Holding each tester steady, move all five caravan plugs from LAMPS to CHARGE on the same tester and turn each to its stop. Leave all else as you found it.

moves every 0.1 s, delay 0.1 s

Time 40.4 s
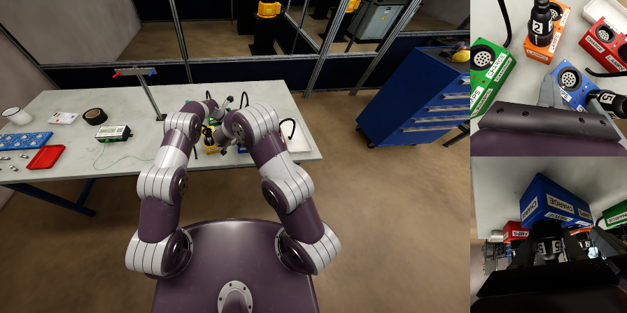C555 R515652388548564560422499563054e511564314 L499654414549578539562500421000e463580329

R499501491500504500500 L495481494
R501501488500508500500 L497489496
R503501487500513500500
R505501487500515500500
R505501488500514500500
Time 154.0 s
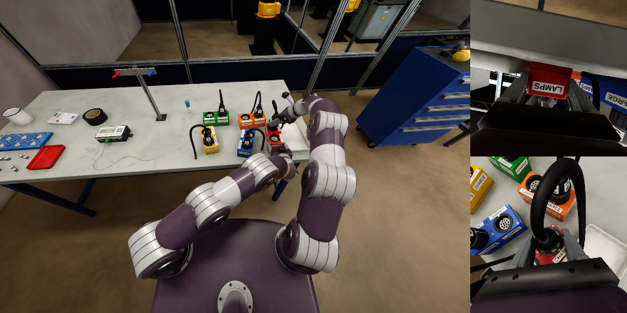C555 R552647413451578539562500578054e563579327 L553666387497535594400499497075e516597302

R499503499
R499503499
R499503499
R499503499
R499503499
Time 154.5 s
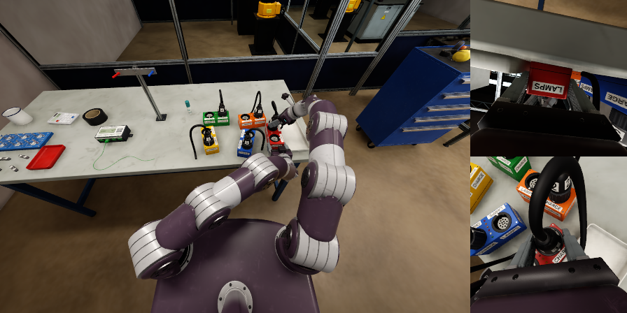C555 R552650413451578539562500578054e564580328 L553666387497535594400499497075e516597302

R498503499
R499503499
R499503499
hold
hold
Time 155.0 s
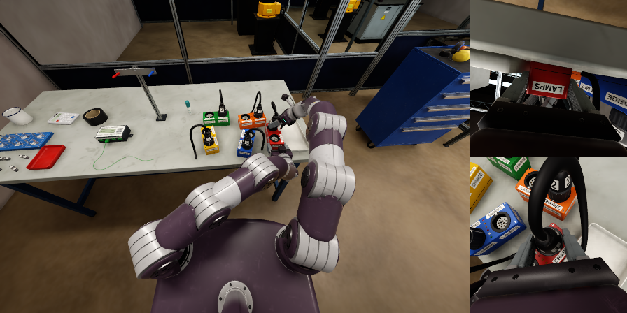C555 R552650413450578539562500578054e564581328 L553666387497535594400499497075e516597302

R499501500501507500500
R499500500501515500500
R500500500500520499500e490487488 Le501501500
R501500501500523500500
R501500501500525500500
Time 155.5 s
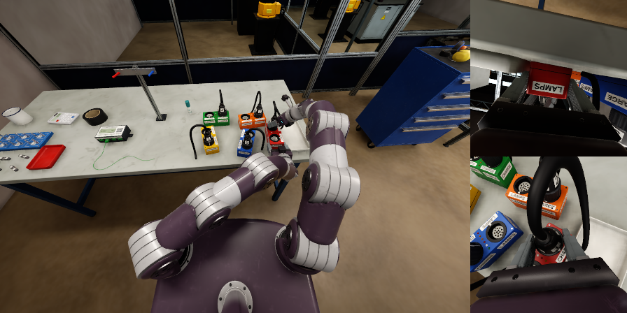C555 R553650413463577552581500558054e560575323 L553666387498534594400500497075e516597303

R501500501499524500500
R501500500499522500500
R501500500499518500500
R500500500499510500500
R500499500499504500512
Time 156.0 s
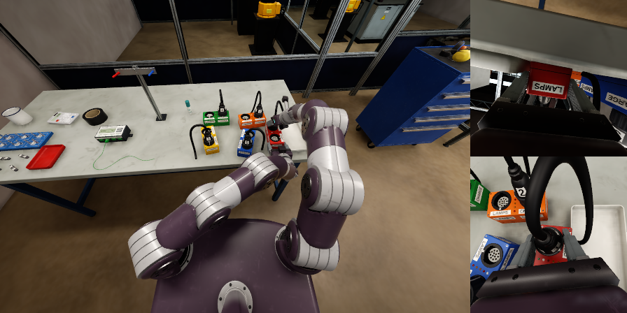C555 R553651414483577561596500527054e555570320 L553666387498534594400500498075e516597303

hold
R499499499500500500500
hold
R498498498500498500500
R498499498500489500500
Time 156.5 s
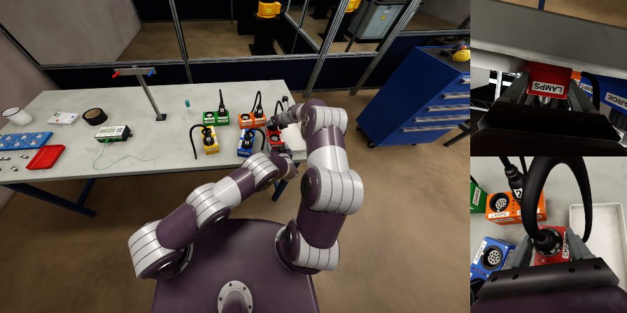C555 R553651414482577561596500527066e554569320 L553666387497534594400500497075e516597302

R498499498500478500500
R498499497500469500500
R498499497500465501500
R498498497500463501500
R498498497501463500500
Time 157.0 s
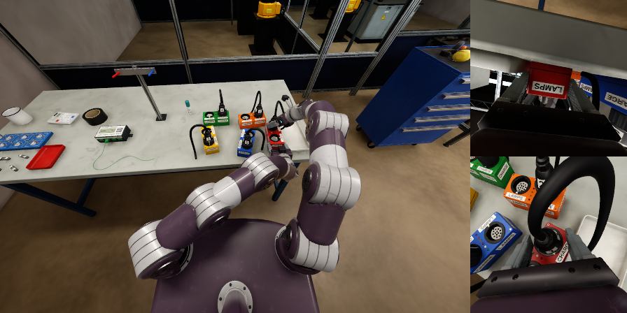C555 R552651413454578543568500573066e563580326 L553666387497534594400500497075e516596302

R499499496501466500500
R499499496500472501460
R500500497500484501460
R500500498501495500460
R499500498501499500490
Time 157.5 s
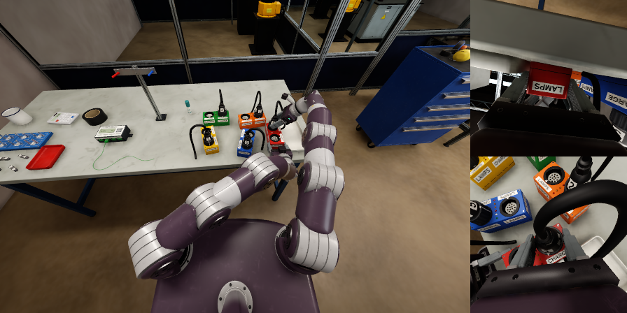C555 R552650412441578522534500594054e567596333 L553666386497534594400499497075e516597302

R499500498500501500490
R500501500500508500490
R500501500500516500500
R500501500500523500500
R500501500500526500500
